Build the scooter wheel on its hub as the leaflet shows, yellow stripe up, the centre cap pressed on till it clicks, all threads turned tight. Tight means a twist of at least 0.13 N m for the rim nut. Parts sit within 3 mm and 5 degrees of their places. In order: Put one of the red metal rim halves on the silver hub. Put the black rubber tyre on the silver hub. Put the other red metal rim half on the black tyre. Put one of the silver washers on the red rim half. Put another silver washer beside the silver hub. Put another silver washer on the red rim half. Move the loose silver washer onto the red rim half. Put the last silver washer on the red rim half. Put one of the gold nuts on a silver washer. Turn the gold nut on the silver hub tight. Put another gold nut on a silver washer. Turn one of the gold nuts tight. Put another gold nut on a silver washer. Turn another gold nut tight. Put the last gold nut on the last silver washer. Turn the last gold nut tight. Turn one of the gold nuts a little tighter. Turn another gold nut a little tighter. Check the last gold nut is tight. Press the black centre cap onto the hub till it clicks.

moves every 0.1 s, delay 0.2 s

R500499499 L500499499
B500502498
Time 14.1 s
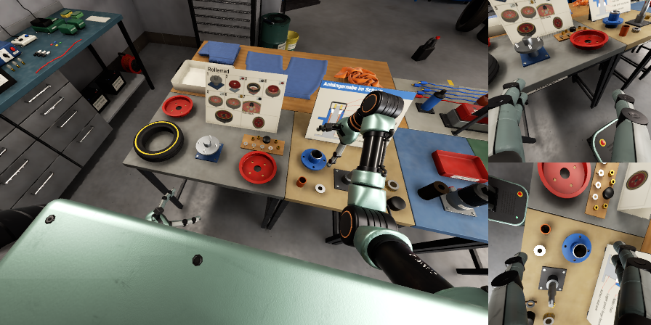C559 R579642353480596517495482598126t500425646i512574647m488574647e574615271 L442674303553550568574512434126t500575645i512426647m488426647e384589214

B499509492
B498518483
B498526475
B497534467
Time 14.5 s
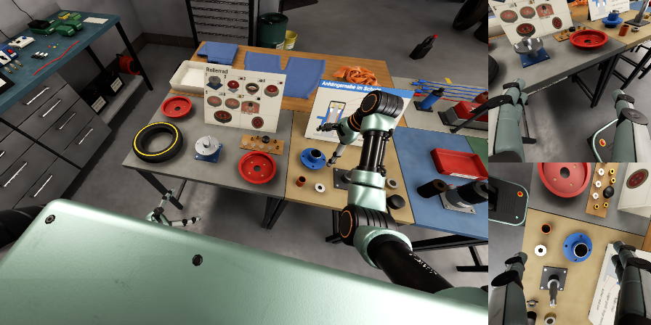C559 R578642353480596517495482598126t500425646i512574647m488574647e573615272 L442673304553551568574512434126t500575645i512426647m488426647e383589213

B496542460
B496548454
B497554448
B497560442
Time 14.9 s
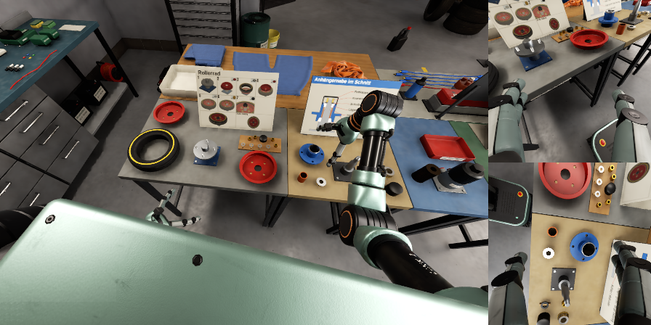C559 R579642353480596517495482598126t500425646i512574647m488574647e575615273 L442673304553550568574512434126t500575645i512426647m488426647e386589212

B496563439
B496566437
B497569434
R500499499 B497570433
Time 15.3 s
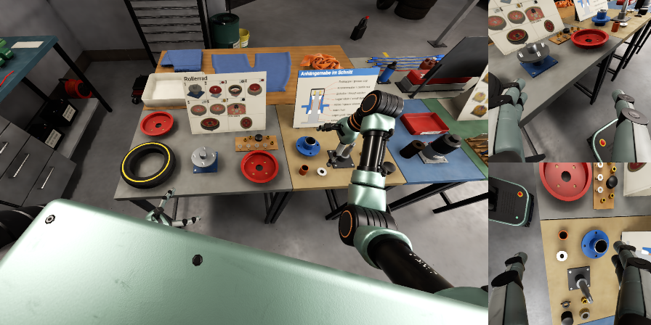C559 R579642353480596517495482598126t500425646i512574647m488574647e576615273 L442673304553550568574512434126t500575645i512426647m488426647e387589211

L499500500 B496567435
B496566436
B497565437
B497560442
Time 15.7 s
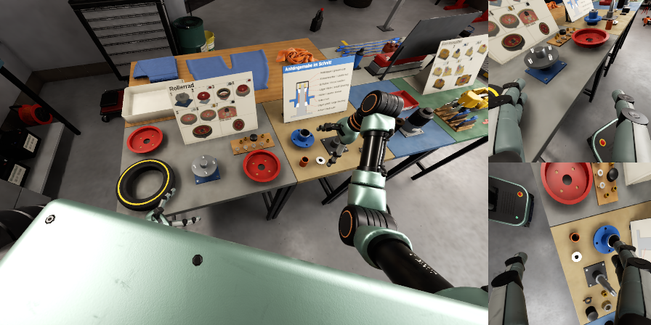C559 R579641353480596517495482598126t500425646i512574647m488574647e577615274 L443674304553550568574512434126t500575645i512426647m488426647e388589211

B496554447
B496550451
B497543459
B497537465
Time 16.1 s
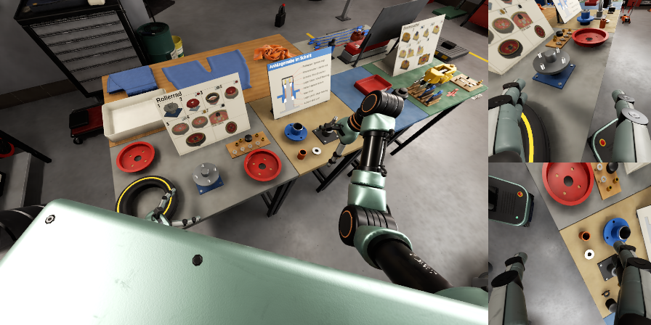C559 R579641353480597517495482598126t500425646i512574647m488574647e577615273 L443674303553550568574511434126t500575645i512426647m488426647e387588212

B498528473
B498520480
B499511489
hold
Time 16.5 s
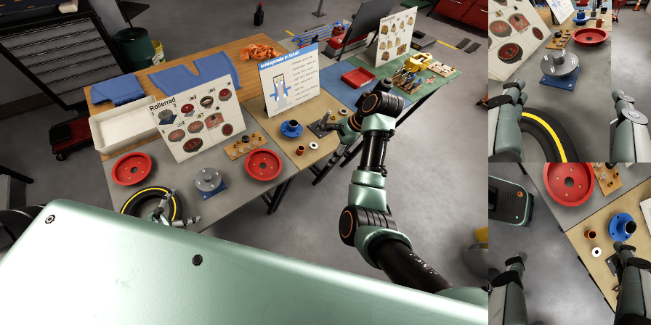C559 R580641353480597517495482598126t500425646i512574647m488574647e576615272 L443674303553550568574511434126t500575645i512426647m488426647e386589213

hold
hold
hold
hold
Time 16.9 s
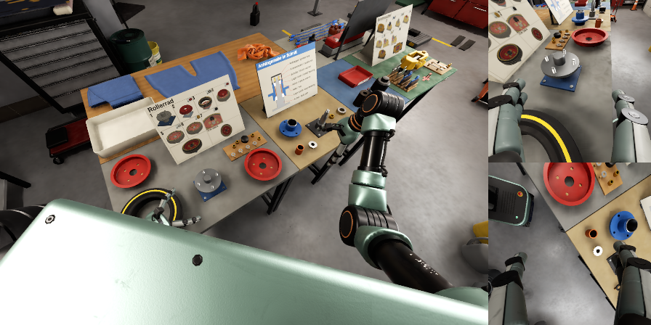C559 R579642353480596517495482598126t500425646i512574647m488574647e574615271 L443673303553550568574512434126t500575645i512426647m488426647e383589214

hold
R500499499 L500499500
L501499504499499501500
L501498510499497501500
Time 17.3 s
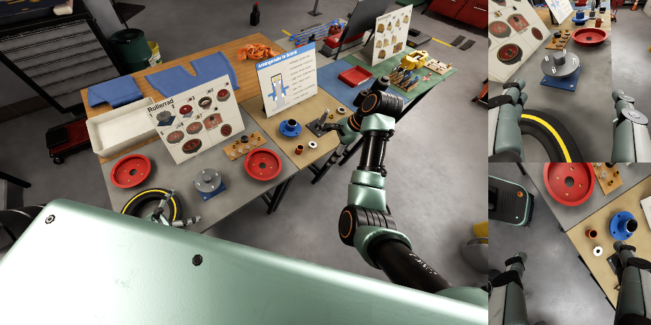C559 R579641353480597517495482598126t500425646i512574647m488574647e574615271 L443674303553550568574512434126t500575645i512426647m488426647e384588214

L501497517498495501500
L501498522497493502500
L501496525496492503500
L502494527494492503500
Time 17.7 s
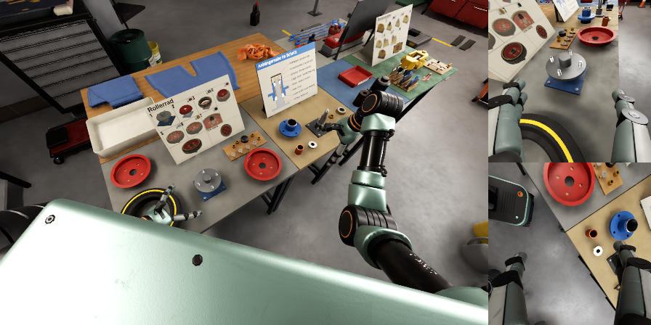C559 R579642353480596517495482598126t500425646i512574647m488574647e574615272 L442673310548553570578511438126t500575645i512426647m488426647e384590216

L503493528494492502500
L504491527493491502500
L505489524492491502500
L505487521492492501500
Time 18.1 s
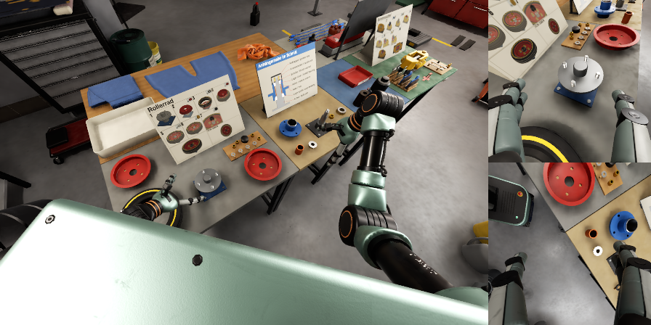C559 R579641353480597517495482598126t500425646i512574647m488574647e574615271 L443671322537561570585509447126t500575645i512426647m488426647e385597220

L506486517492494501500
L507486513492495501500
L507486510492496501500
L506486507492497501500
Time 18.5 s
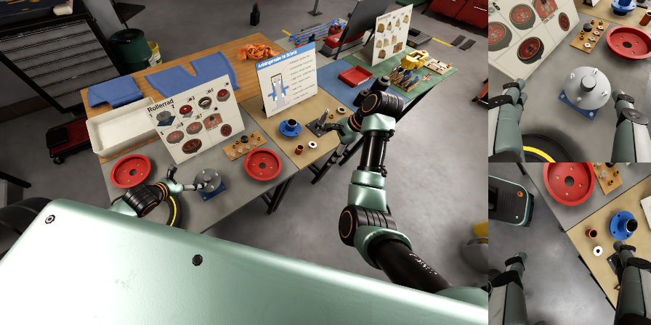C559 R579642353480597517495482598126t500425646i512574647m488574647e574615271 L445666331529570565590504456126t500575645i512426647m488426647e387603227

L506487504494497501500
L505489502495498501500
L503492501496499500500
L502495500
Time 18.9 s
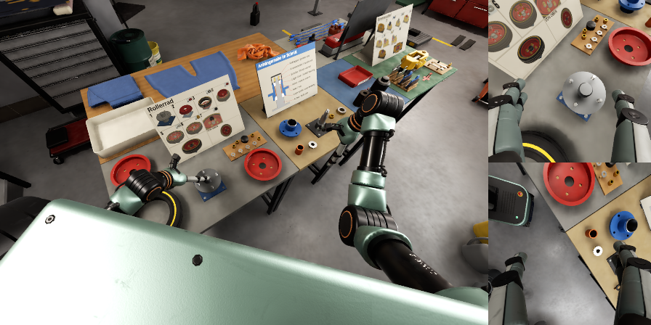C559 R579642353480597517495482598126t500425646i512574647m488574647e574615271 L448661334524577559592501461126t500575645i512426647m488426647e390608233

L501497499
hold
hold
hold
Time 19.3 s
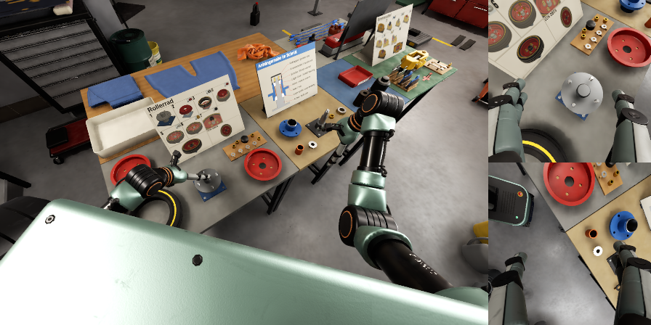C559 R579642353480597517495482598126t500425646i512574647m488574647e574615271 L448659335524579557592500461126t500575645i512426647m488426647e390608235

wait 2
L500499498
hold
L501498498
hold
L500499499
Lt500497500i500504500m500504500
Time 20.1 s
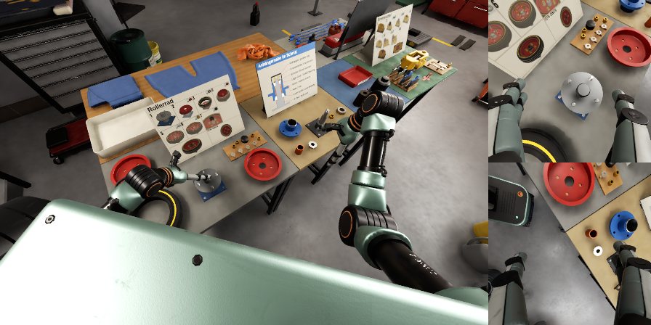C559 R579641353480597517495482598126t500425646i512574647m488574647e574615271 L448659334524579557592500461126t500575645i512426647m488426647e390608235

L494502502498498501500t500488500i500512500m500512500
L486506506495496502500t500491503i500506502m500506502
L474516511492492502500t500500499i500501500m500501500
L463525515490487502500t500500499i500503499m500503499
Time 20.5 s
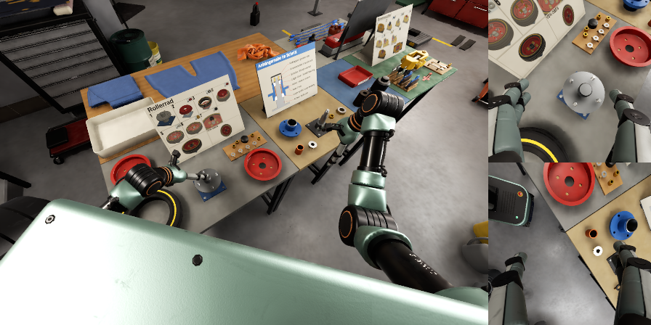C559 R579641353480596517495482598126t500425646i512574647m488574647e574615271 L446660335522580555593500463117t500568646i512434647m488434647e389608236

L457527516489485503500i500502499m500502499
L454525517490485503500t500497499i500503499m500503499
L453522515490484502500t500496500i500501500m500501500
L451519514490482501500t500484503i500513502m500513502
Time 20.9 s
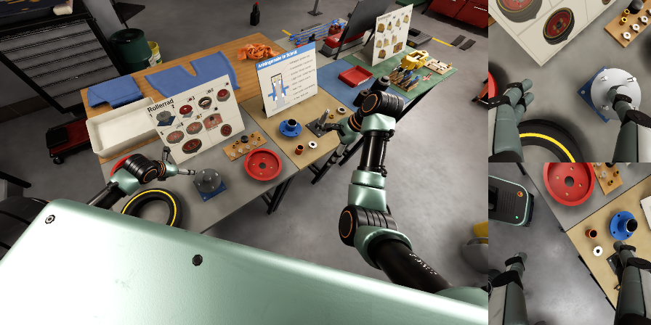C559 R579641353480597517495482598126t500425646i512574647m488574647e574615271 L427673343508589544599499484113t500566645i512436647m488436647e387607246

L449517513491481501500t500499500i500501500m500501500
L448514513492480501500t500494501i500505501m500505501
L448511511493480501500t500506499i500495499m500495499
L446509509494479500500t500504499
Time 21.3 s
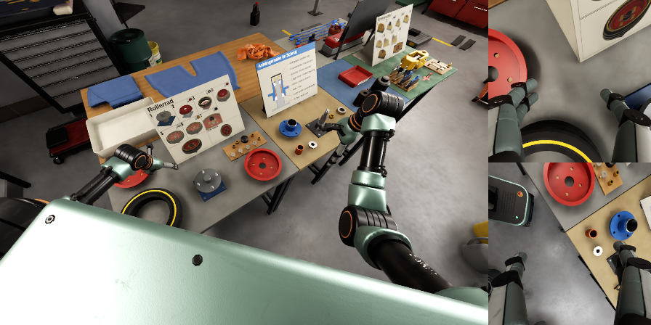C559 R579641353480596517495482598126t500425646i512574647m488574647e574615271 L407680348498594533600499509099t500559647i512442648m488442648e386606254

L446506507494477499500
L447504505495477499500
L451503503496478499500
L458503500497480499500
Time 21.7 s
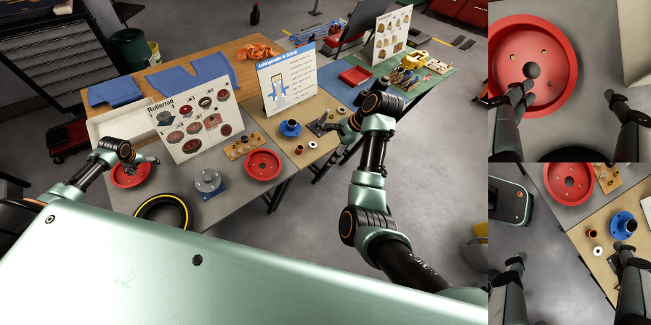C559 R579641353480597517495482598126t500425646i512574647m488574647e574615271 L383684352491597521591500541107t500563646i512439647m488439647e385604262

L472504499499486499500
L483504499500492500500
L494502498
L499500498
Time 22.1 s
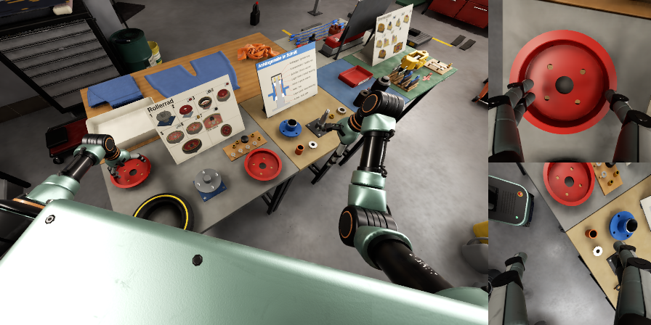C559 R579641353480597517495482598126t500425646i512574647m488574647e574615271 L366687352488598515577500563108t500563646i512438647m488438647e386603269

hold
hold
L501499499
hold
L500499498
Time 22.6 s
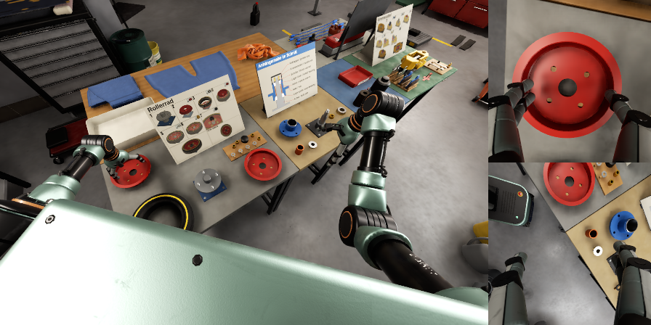C559 R579641353480597517495482598126t500425646i512574647m488574647e574615271 L365688352488598515577500564108t500563646i512438647m488438647e386603270

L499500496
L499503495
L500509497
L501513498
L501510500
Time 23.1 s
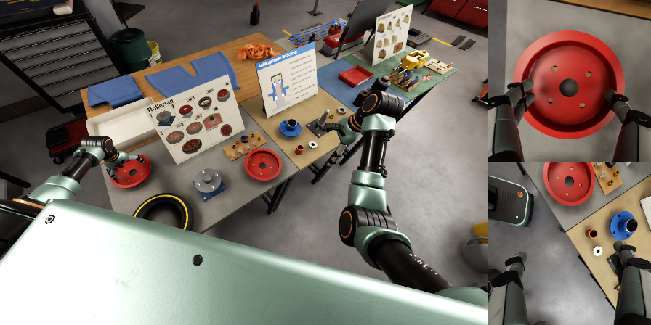C559 R579641353480597517495482598126t500425646i512574647m488574647e574615271 L365689352488598515577500564108t500563646i512438647m488438647e386603269

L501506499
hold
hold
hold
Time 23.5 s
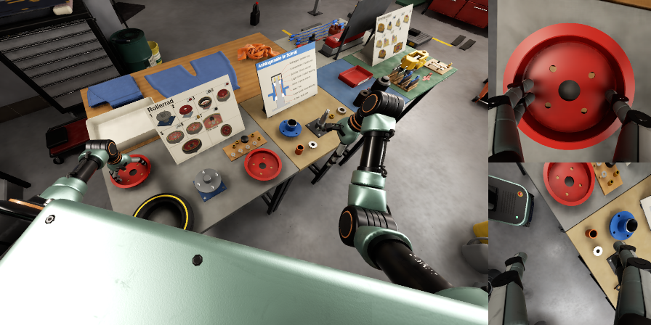C559 R579642353480597517495482598126t500425646i512574647m488574647e574615271 L365693352488598515577500564108t500563646i512438647m488438647e389606271

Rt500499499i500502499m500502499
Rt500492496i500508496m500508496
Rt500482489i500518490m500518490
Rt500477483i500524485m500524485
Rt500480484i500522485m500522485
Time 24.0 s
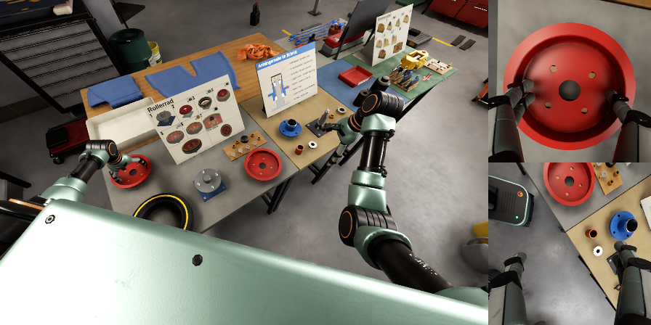C559 R579641353480597517495482598126t500423645i512576646m488576646e574615271 L365693352487598514577500564108t500563646i512438647m488438647e389606271

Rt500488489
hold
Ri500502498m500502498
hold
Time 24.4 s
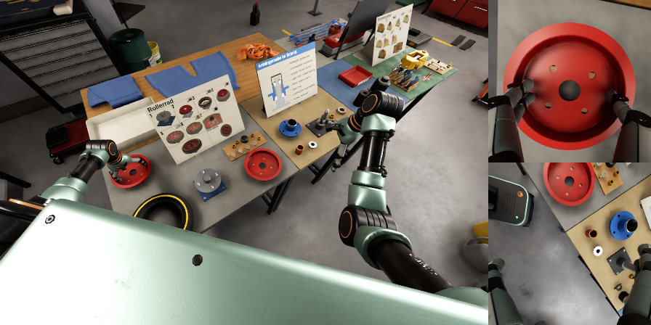C559 R579641353480597517495482598126t500400628i512600630m488600630e574615271 L365693352487598514577500564108t500563646i512438647m488438647e389606271

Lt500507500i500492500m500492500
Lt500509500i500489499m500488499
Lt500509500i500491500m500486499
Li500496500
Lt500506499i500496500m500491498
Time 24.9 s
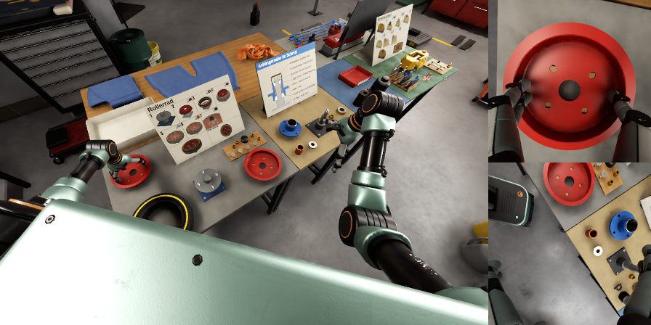C559 R579641353480597517495482598126t500398626i512602629m488602629e574615271 L365694351487598514577500564120t500569646i512431647m488431647e389606271

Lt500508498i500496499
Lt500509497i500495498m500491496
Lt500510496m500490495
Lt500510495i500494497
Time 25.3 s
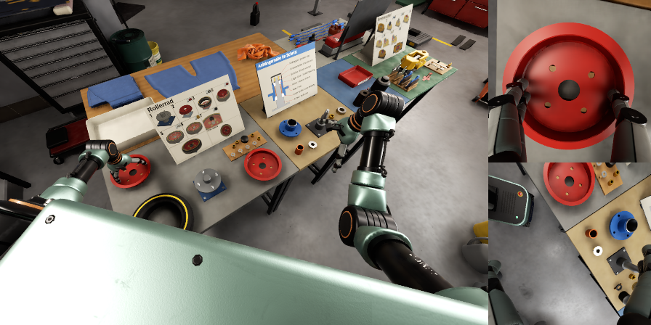C559 R579641353480596517495482598126t500398626i512602629m488602629e574615271 L365693352488598515577500564121t500568648i512430648m488430649e389606271

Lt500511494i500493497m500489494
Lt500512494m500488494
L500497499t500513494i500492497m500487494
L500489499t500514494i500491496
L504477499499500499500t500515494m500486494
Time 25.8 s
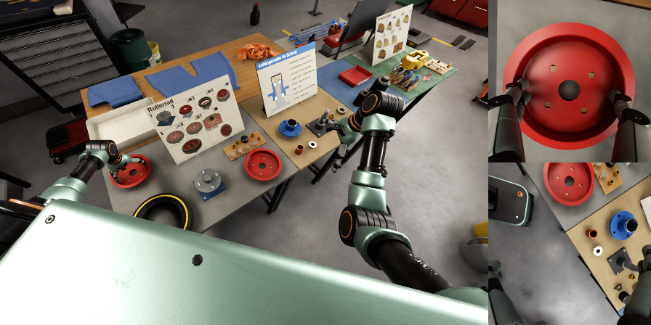C559 R579642353480597517495482598126t500398626i512602629m488602629e574615271 L365693352488598515577500564121t500569646i512431648m488431648e389606271

L512465498497500497500t500516494i500490496m500485494
L525461496495501494500i500489496
L540465493492502491500t500515494m500484493
L550472492490502488500i500488496m500484493
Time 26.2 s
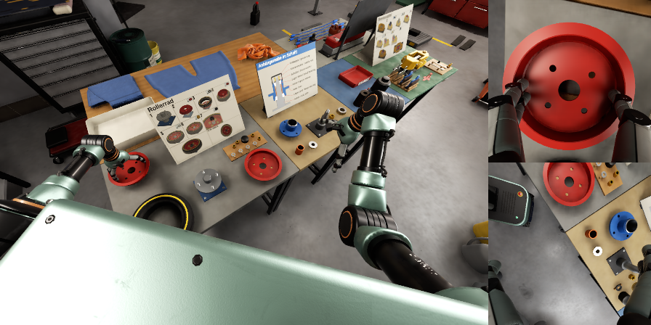C559 R579641353480597517495482598126t500398626i512602629m488602629e575615271 L367685351490599512577500564121t500569646i512431647m488431648e385601269

L555478492490502486500i500488495
L557482492491503484500m500483493
L557485492492503484500i500488494m500483492
L559486493492504483500
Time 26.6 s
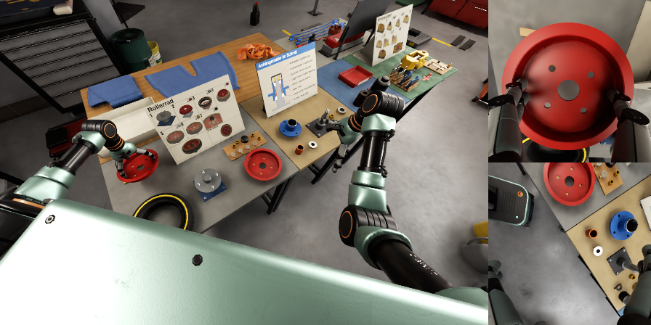C559 R579641353480597517495482598126t500398626i512602629m488602629e574615271 L387674348506600499578495562121t500568647i512429648m488429647e383599270

L558486494493504483500t500517493i500488494
L558486496495504482500m500483492
L559486497496504482500i500487495m500483492
R499499499501501502500 L557486498496504482500i500487495
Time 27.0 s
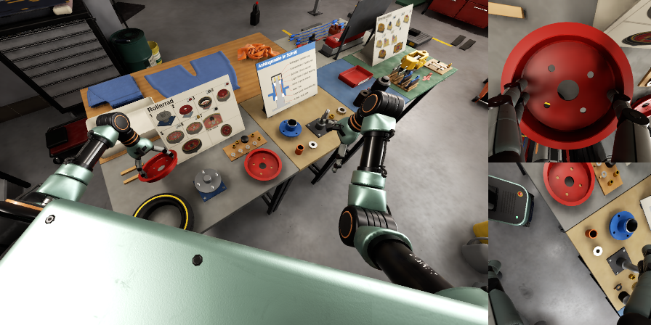C559 R579641353480597517495482598126t500398626i512602629m488602629e574615271 L412668345530595487579483560121t500567647i512429647m488429647e390605273

R494499501503503505500 L556485499496504482500t500518493m500482491
R487501502504507511500 L556485500497504483500
R478505503506511519500 L556484500498503483500i500487494
R472507501506513524500 L556482501498503482500t500520492
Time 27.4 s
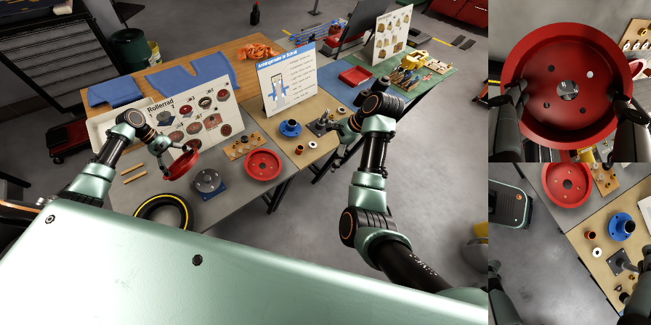C559 R578641353477595519497480598126t500398626i512602629m488602629e574616270 L438662345553582479575465556121t500566647i512428647m488428647e400612278

R470505497504514528500 L556481501498503482500
R471501494501514529500 L554481501499503483500t500521491
R471499491498513531500 L555480502499503482500
R473496489496513532500 L554479502498502482500t500522491
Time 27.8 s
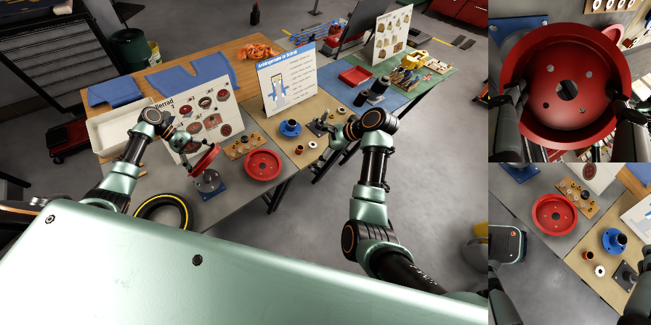C559 R563644354448579533527478594126t500398626i512602629m488602629e576622259 L466654346574562473565446554121t500565648i512427647m488427647e416619283

R475493487494513533500 L554477502498502483500
R479490485492512533500 L553477501498501483500t500523490
R482488484489511534500 L553478501498501483500i500488494
R484487483488509533500 L553478501498501484500t500524490
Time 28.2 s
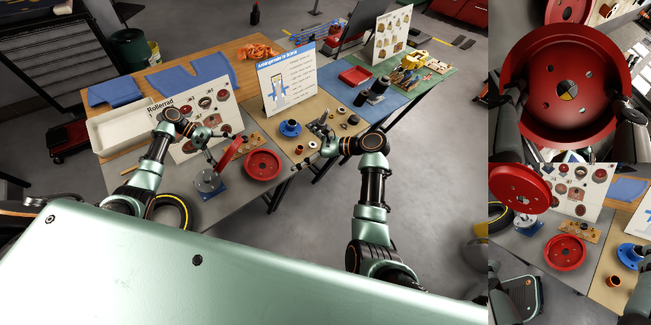C559 R552642350426554540549501587126t500398626i512602629m488602629e577625250 L488646347585543469553434553121t500566648i512427647m488427647e428621286

R488488485489507530500 L553478500498501484500t500524489i500488494
R490490488491505524500 L552481500497500485500
R491494492493503517500 L548486500496499487500t500525488
R493496496496502511500 L538493499497499489500
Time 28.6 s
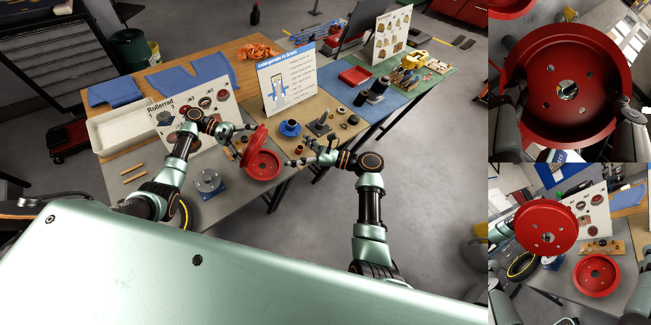C559 R544635344413520546550544575126t500398626i512602629m488602629e576629239 L515635349593516466533423555121t500566648i512428647m488428647e448621290

R495498498498501505500 L523501498499500493500
L510505498499500497500t500526488
L503504499
hold
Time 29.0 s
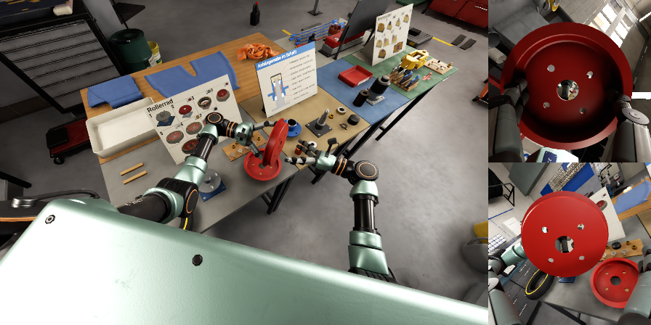C559 R542634343413510547545555570126t500398626i512602629m488602629e574630237 L529633349594502466523422558121t500567647i512428647m488428647e455620292

Lt500526488i500486494m500481491
L500499498
hold
Lt500526487
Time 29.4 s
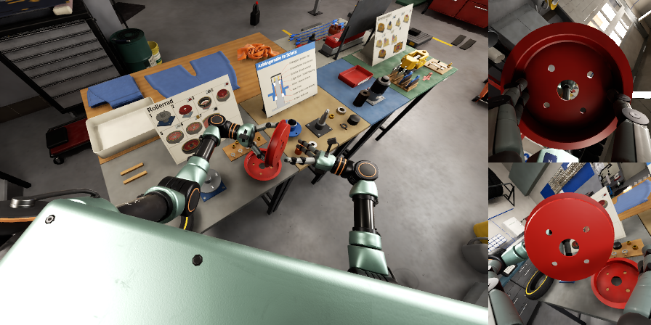C559 R542634342412511547545555571126t500398626i512602629m488602629e574630237 L530635349594501466522422559121t500567647i512429647m488429647e456619292

Lt500527487i500485493m500480490
Li500484493
R499498498 Lm500479490
hold
Lt500528486m500479489
Li500483492m500479489
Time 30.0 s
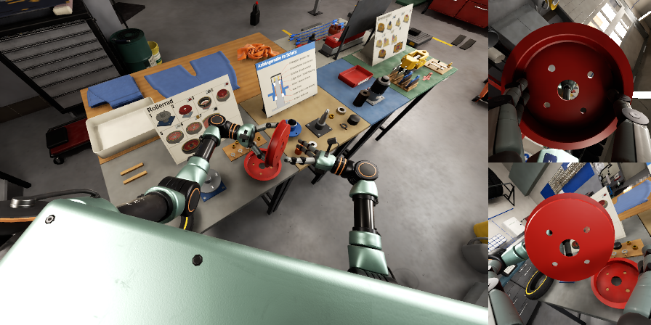C559 R542634342412511547545555571126t500398626i512602629m488602629e574630237 L530635349594501466522422559121t500567647i512429647m488429647e456619292

Lm500478488
R499499499
R495499501 Lt500529485i500482491
R490500504 Lm500477488
R485501507500501500500 Lt500530485
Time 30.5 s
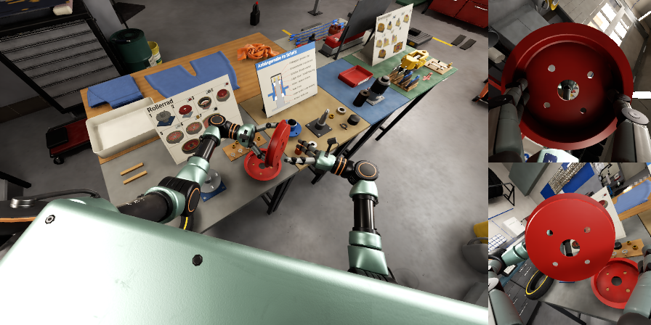C559 R541634342412511547545555571126t500398626i512602629m488602629e574630237 L530635349594501466522422559121t500567647i512429648m488429647e456619292

R482501508
R485501507 Lt500530484i500481490
R490500504 Lt500531483m500476487
R494500501501501500500
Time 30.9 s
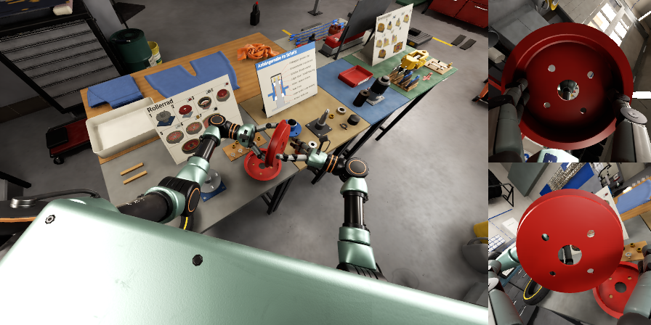C559 R535635346413510548545555570126t500398626i512602629m488602629e569630240 L530635349594501466522422559121t500568648i512429647m488429647e456619292

Lt500532483i500480490m500475487
R499499499500500500500 Lt500532483
Lt500533482i500479490
Lm500474486
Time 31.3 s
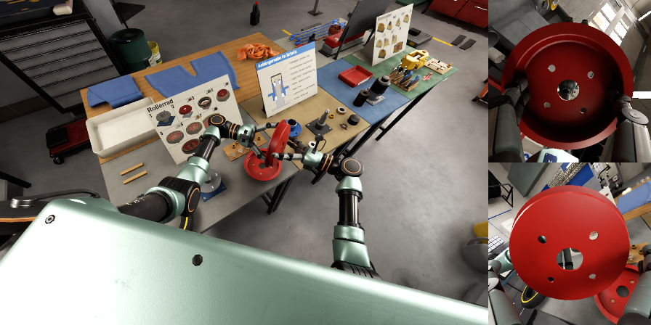C559 R533635347413510549546555570126t500398626i512602629m488602629e566630241 L530635349594501466522422559121t500568647i512429647m488429647e456619292

hold
Rt500503503i500496503m500496503 Lt500534481i500478489
Rt500505505i500494504m500494504 Lm500473485
Lt500535480
Rt500505504i500495503m500495503 Li500477489
Rt500507505i500495502m500495502 Lt500536479m500472484
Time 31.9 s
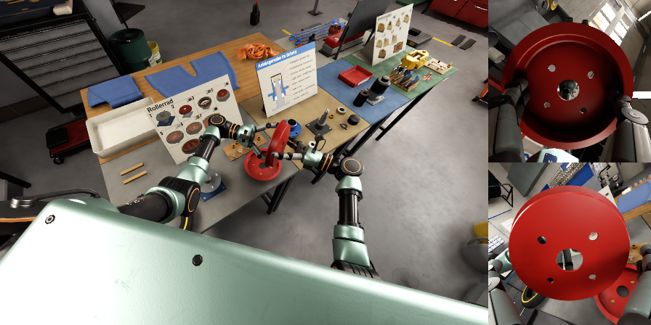C559 R533635347413510548546555570126t500400628i512599631m488599631e566630241 L530635349594501466522422559121t500568647i512429647m488429647e456619292

Rt500506505i500495503m500495503 Li500476488
Rt500505504i500495503m500495503 Lt500537479m500471484
Rt500504504i500495504m500495504 Lt500537478
Rt500505504i500495504m500495504 Li500475487
